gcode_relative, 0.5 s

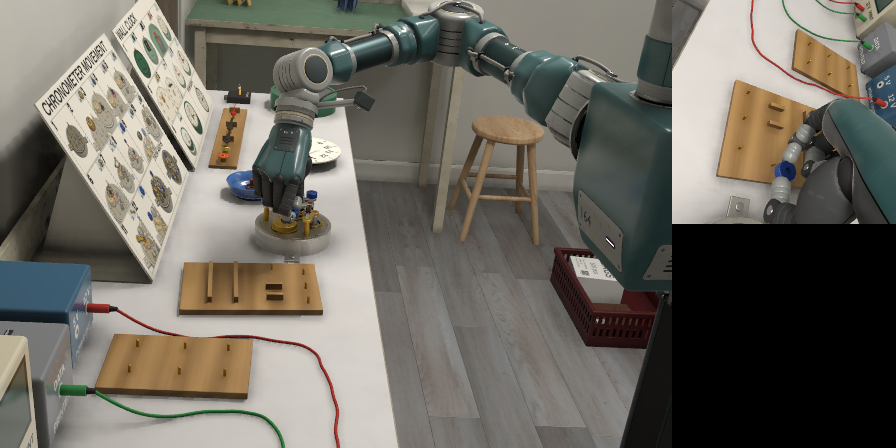R 475 -226 84, -4 -3 -100, 35 94 -4, 6, tips 18 32 106, 18 61 108, 7 44 67, -10 42 60, -22 41 55. Camera 600 920 623, -15 -89 -43, -99 13 8

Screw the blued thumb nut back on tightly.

G91 G1 X-14.9 Y-27.3 Z0.6 A0.1 B0.7 C19.5 S2.7
